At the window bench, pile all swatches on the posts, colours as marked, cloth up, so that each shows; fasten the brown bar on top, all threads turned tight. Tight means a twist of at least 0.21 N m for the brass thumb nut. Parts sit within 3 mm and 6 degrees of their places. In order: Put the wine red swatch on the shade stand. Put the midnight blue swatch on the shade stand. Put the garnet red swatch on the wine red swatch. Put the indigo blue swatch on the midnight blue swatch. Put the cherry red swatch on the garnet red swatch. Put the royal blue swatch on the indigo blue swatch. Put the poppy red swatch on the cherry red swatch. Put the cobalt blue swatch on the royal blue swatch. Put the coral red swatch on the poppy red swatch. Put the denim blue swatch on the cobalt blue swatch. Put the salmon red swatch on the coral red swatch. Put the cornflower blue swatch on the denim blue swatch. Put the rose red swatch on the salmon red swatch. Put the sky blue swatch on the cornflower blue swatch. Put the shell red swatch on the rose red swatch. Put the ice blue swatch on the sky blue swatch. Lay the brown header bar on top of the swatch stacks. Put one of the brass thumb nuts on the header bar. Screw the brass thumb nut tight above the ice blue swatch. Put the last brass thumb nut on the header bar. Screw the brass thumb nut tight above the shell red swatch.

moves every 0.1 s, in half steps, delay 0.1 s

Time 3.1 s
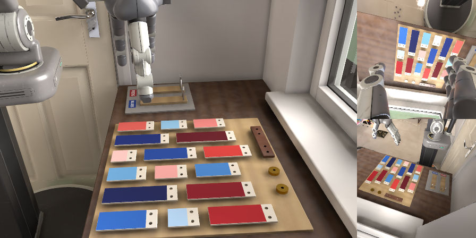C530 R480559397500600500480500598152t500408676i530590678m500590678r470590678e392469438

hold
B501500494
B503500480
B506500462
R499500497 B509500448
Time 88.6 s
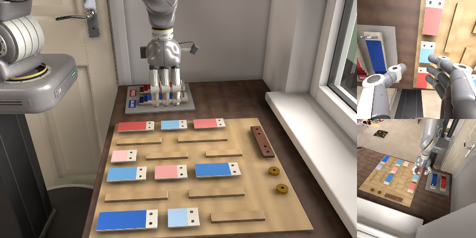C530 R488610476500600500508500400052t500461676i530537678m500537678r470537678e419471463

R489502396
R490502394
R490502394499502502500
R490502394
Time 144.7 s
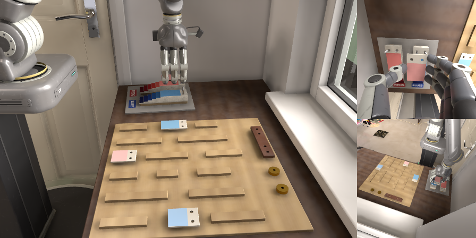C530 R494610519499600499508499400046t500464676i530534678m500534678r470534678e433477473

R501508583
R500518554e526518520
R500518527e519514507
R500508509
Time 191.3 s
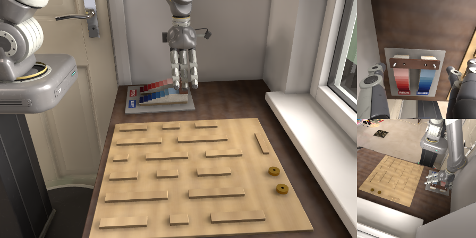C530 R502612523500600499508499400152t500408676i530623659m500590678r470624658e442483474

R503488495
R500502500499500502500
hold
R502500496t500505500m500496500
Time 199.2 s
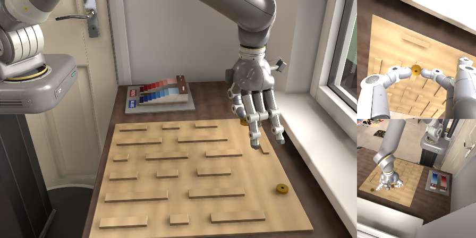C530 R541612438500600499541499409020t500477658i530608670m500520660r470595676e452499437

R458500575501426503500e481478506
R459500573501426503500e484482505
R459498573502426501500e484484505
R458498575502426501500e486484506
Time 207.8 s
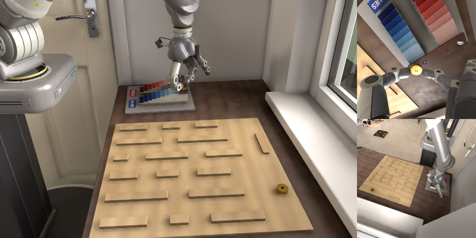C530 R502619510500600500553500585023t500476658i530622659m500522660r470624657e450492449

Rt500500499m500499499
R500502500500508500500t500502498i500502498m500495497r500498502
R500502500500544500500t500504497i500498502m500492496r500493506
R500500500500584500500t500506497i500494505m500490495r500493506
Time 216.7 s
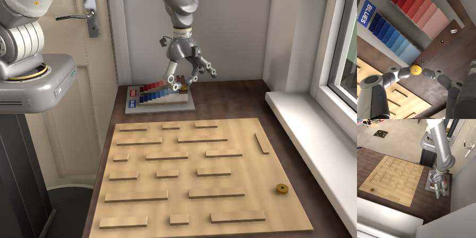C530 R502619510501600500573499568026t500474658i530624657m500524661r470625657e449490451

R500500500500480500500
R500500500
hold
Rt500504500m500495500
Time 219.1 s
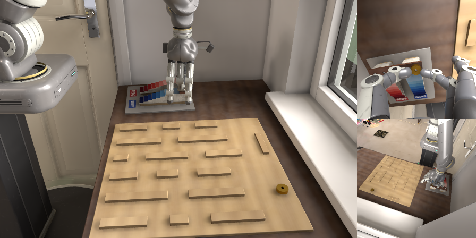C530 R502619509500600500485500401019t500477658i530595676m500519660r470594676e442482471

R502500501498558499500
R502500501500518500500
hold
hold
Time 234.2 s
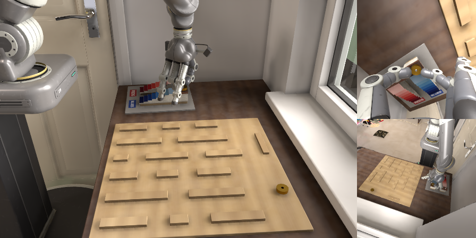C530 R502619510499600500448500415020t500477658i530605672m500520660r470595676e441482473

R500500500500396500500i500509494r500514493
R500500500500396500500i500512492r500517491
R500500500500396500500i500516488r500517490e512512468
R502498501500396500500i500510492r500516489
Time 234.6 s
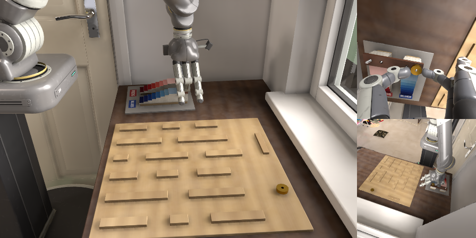C530 R502620510500600499531499405025t500474658i530609670m500523660r470606671e443483467

R500500500500398500500r500513490
R499500502500398500500i500506496r500509493
R500500500500398500500e512516466
R501500498499396502500r500502498
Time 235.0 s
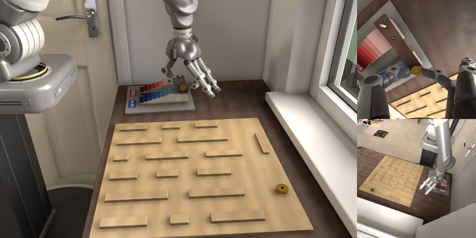C530 R502619510501600499590499456025t500474658i530615665m500523660r470622659e445486461

R500500500499396502500i500507494
R499500502500398500500
R500500500500398500500e513518469
R500500500499398502500
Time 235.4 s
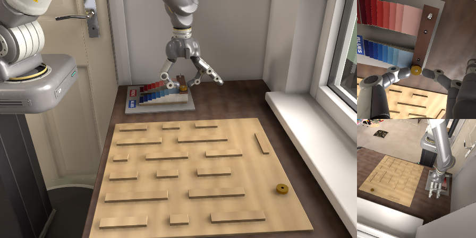C530 R502619510501600500594499534025t500474658i530623658m500523660r470624657e448489454

R500502500499404502500
R499500502500440500500
hold
R500500500
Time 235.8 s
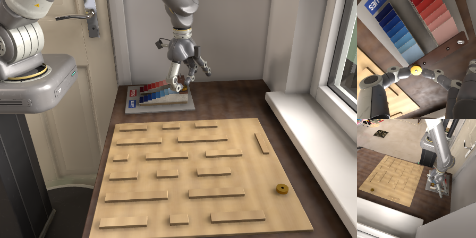C530 R502619510501600500554500584025t500474658i530624657m500523660r470624657e450492449

hold
Rt500504500m500495500
Rt500505500
Rt500505500m500494500
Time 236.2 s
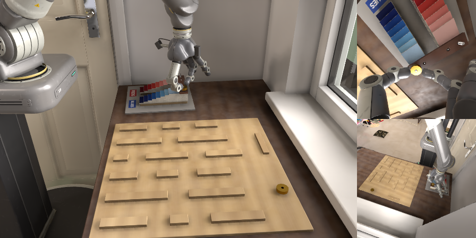C530 R502619510501600500553500585024t500475658i530624657m500522660r470624657e450492449

Rt500499500m500499499
R500500500500508500500t500501498i500499501m500495497r500498502
R500502500500544500500t500504497i500495504m500491495r500493506
R501500498500582500500t500506497i500492507m500490495r500493506e494490517
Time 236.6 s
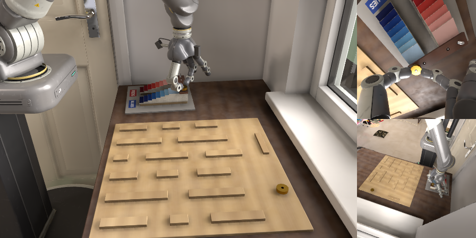C530 R502619510501600500556500583020t500476658i530624657m500520661r470624657e450492449

R501500498500600500500i500493506r500492506
R499500497500604500500i500492506m500489495r500492506
R499500497500604500500i500491506r500492506
R499500497500604500500i500493505r500492505e489486526
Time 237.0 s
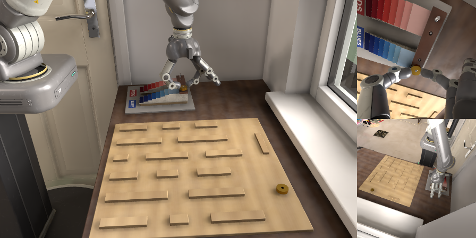C530 R502620510500600500596500527020t500476658i530616665m500520660r470615665e448489455

R498500499500604500500i500492505r500492505
R498500499500604500500i500492505r500492505
R498500499500604500500i500495503r500492505e488486528
R498500499498604499500i500496502r500493504
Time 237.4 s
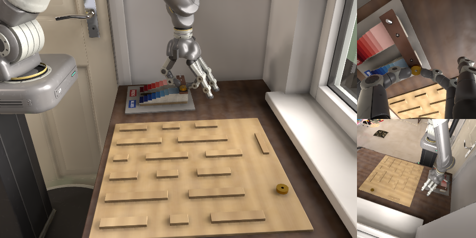C530 R502620510500600500587500450020t500476658i530605672m500519660r470605671e446486461

R498500499498604499500
R498500499500602500500i500497501e488490525
R498500499500602500500i500497501
R497500501500604500500i500496502r500499500
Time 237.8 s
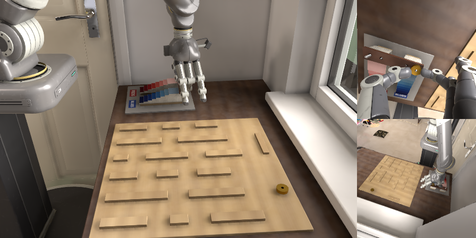C530 R502620509499600500525500403020t500476658i530601674m500519661r470598675e443484467

R497500501498604499500i500496502e489492526
R499500502498596499500
R499500502500558500500i500497501r500497501
R499500502500520500500
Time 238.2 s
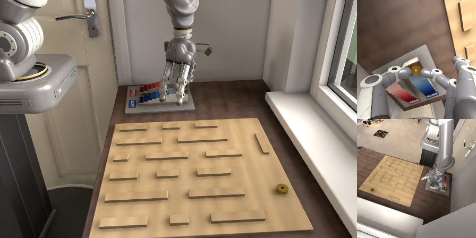C530 R502620509499600500449500414020t500476658i530596676m500519661r470597675e441482473

hold
hold
Rt500505498m500492496
R500500500500490500500t500502499m500497499
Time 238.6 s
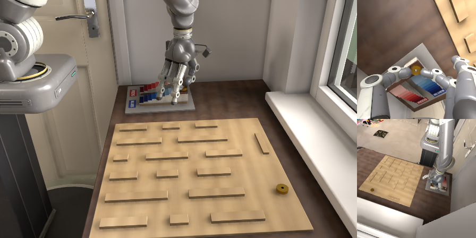C530 R502620509499600500442500419020t500476658i530594677m500519661r470595676e441482474

R500500500500454500500t500499500m500501500
R500500500500416500500t500497500m500502500
R502500501500398500500m500503500e511508470
R502500501500394500500t500498500m500503500
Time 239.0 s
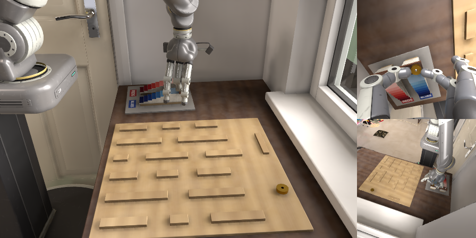C530 R502620510500600499482499402022t500475658i530594676m500520661r470595676e442482472

R501500498500396500500i500510495m500503500r500510495
R500500500500398500500t500501500i500517491m500501500r500517491
R500500500500396500500i500517490r500517490e512512466
R500500500500396500500i500516489m500500499r500516489
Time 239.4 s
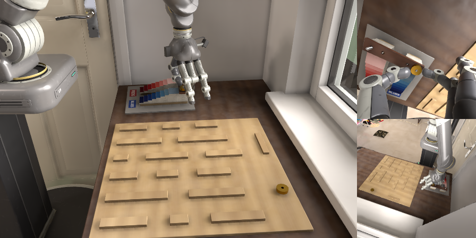C530 R502620510501600499558499418026t500474658i530607670m500523661r470607670e444484466

R501500498501398503500i500514489r500514490
R500500500499398502500i500511492r500510492
R500500500500396500500r500506495e513516469
R499500502500396500500i500503498
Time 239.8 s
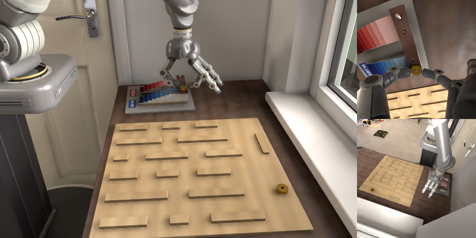C530 R502620510500600499597499475025t500475658i530622659m500523660r470622660e446487459

R500500500500398500500
R500500500500398500500
R500500500499398502500e514522467
R500502500499404502500
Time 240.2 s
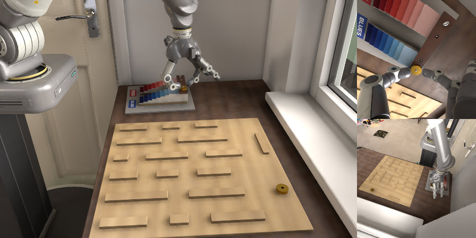C530 R502619510501600500580499560025t500475658i530624658m500523660r470625657e448490453

R500502500500440500500
R499500502500480500500
hold
R500500500
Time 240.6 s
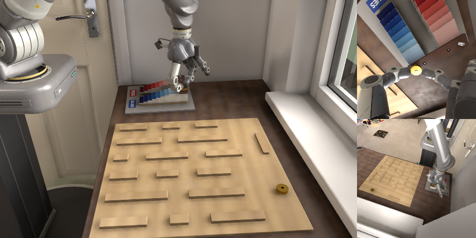C530 R502620510501600500553500585025t500475658i530624658m500523660r470625657e450493448

Rt500504500m500496500
Rt500505500m500495500
hold
R500500500500502500500t500499500m500499500
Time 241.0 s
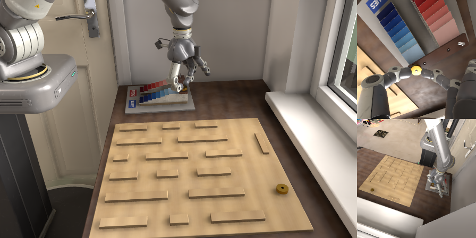C530 R502619510500600500553500585020t500477658i530624658m500520660r470625657e450493449

Rt500504497i500499501m500491496r500497503
Rt500510494i500496504m500483490r500493506
R500500500500508500500t500515491i500492507m500476485r500493506
R501500498500544500500i500491507m500476486r500492506
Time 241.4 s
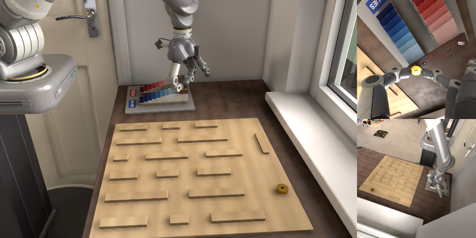C530 R502620510500600500555500584020t500477658i530621660m500520660r470620661e450493449

R501500498500582500500t500516491i500492506m500475485r500492506
R501500498500600500500i500492506r500492506e490484524
R501500498500604500500i500492505r500492505
R501500498500604500500r500492505
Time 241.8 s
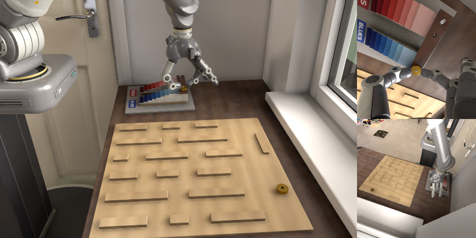C530 R502620510500600500589500546020t500477658i530612667m500520660r470612667e449490453

R501500498498602499500r500493504e488484528
R499500497499604497500i500494503r500493504
R499500497501604498500i500493504r500494503
R498500499500604500500e491488527
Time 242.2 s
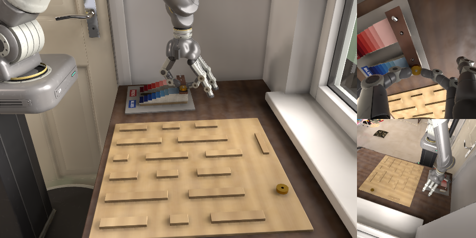C530 R502620510500600500591500459020t500477658i530603672m500520660r470602673e446487459

R498500499500604500500i500495502r500496502
R498500499498604499500
R498500499498604499500i500497501r500496501
R498500499500604500500e490492524
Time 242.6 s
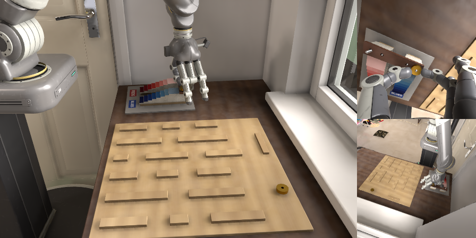C530 R502620510500600500534500406019t500477658i530597675m500520660r470597675e444484466

R498500499500604500500
R498500499500604500500
R500500500498598499500
R500500500500562500500
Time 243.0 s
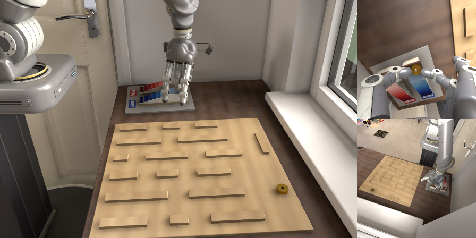C530 R502620510500600500458500409019t500477658i530596676m500519660r470595676e442482472

R500500500500522500500
hold
R500500500500500500500
hold
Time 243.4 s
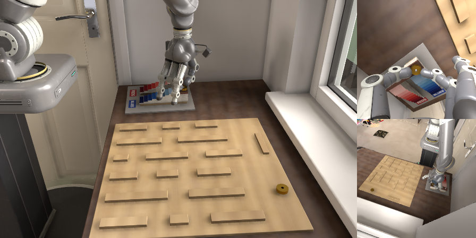C530 R502620510500600500443500418019t500477659i530596676m500519660r470595676e441482474

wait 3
Rt500512493i500499500m500481489
Rt500504498m500493497
Rt500499500i500501500m500501500
Rt500498500i500501500m500502500
Rt500496500m500504500
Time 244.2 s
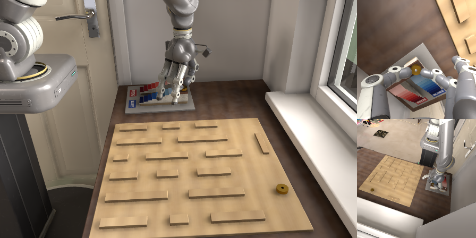C530 R502620509500600500443500418019t500477659i530595676m500519660r470595676e441482474

Rt500497500i500506497r500507497
Ri500517490r500518490
Rt500500499i500519489r500520489
Ri500518488r500519487
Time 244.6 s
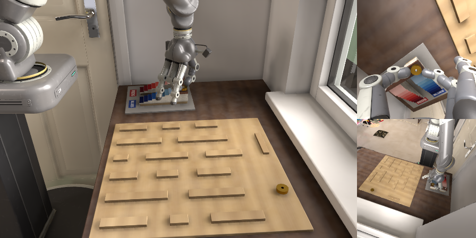C530 R502620510500600500443500418026t500474658i530603672m500523660r470603672e441482474

Ri500512491r500512491
Ri500508493r500508494
Rr500505496
hold
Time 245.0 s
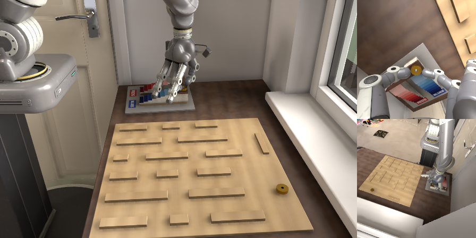C530 R502620510500600500443500418026t500474658i530622660m500523660r470622659e441482474

hold
R500500500500454500500i500501499
R502500501500406500500
R503500499500392500500
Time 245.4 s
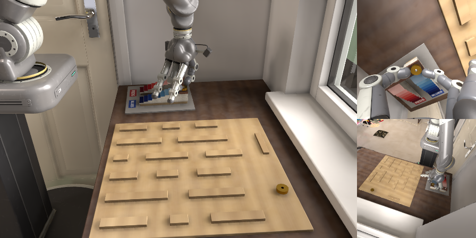C530 R502620510500600500447500415026t500474658i530624657m500523660r470625657e441482473

R501498498500392500500e512510466
R500500500500392500500
R500500500502392501500
R502500501500390500500
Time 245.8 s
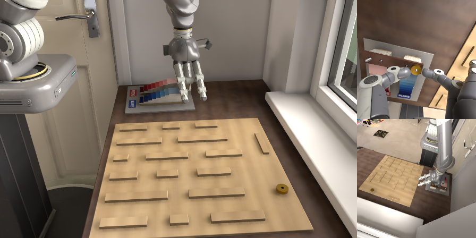C530 R502619510500600500526500403026t500474658i530624657m500523660r470625657e444484467

R500500500500392500500e514514467
R499500502499392502500
R500500500500392500500
R500500500500394500500
